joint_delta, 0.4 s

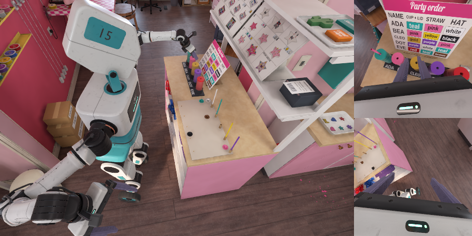R joints 95 127 -49 120 -56 104 -150, 211 -466 1191, 42 19 -89, -33 -88 -34, 128. L joints 77 98 -70 96 -109 69 38, 446 664 1064, 46 34 -82, 59 -81 0, 30. Torso joints 401. Base. Camera 378 -573 1878, -2 61 -80, 100 9 4

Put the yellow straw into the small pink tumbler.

R500500500500500500499500 L492432531583471550568500
